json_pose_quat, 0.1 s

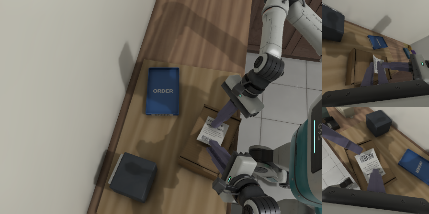R 413 -22 90, 37 35 -86, 67 -74 0, 0. L 413 75 124, 47 -68 -56, -15 -69 71, 13. Base. Camera 456 367 917, 16 -44 -89, -97 -25 -5
{"right": {"position": [0.413, -0.022, 0.090], "rotation": [0.097, -0.900, -0.348, -0.245], "gripper": 0.000}, "left": {"position": [0.413, 0.075, 0.124], "rotation": [0.392, 0.884, 0.025, 0.253], "gripper": 0.013}, "base": [0.000, 0.000, 0.000]}

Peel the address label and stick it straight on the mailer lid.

{"right": {"position": [0.413, -0.025, 0.085], "rotation": [0.094, -0.901, -0.349, -0.241]}, "left": {"position": [0.432, 0.098, 0.144], "gripper": 0.053}}
